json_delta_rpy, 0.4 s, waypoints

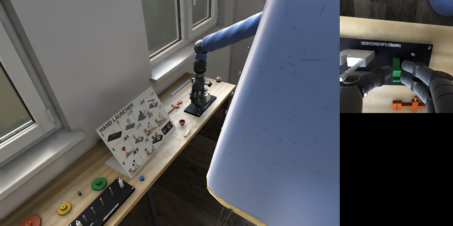R 637 -612 818, 3 6 -100, -2 100 6, 18, tips 0 -20 176, 15 20 178, -15 20 178. Base. Camera 8 454 1701, 50 -61 -62, -81 -58 -8

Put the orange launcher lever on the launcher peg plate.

{"arm": {"position": {"x": 27.5, "y": 26.9, "z": 62.9}, "rotation": {"roll": -7.9, "pitch": -4.1, "yaw": 23.9}, "grip": 0.16, "thumb": {"thumb_x": 0.0, "thumb_y": -3.6, "thumb_z": 0.0}, "index": {"index_x": 0.0, "index_y": 2.7, "index_z": -0.1}, "middle": {"middle_x": 0.0, "middle_y": 1.4, "middle_z": -0.1}}}
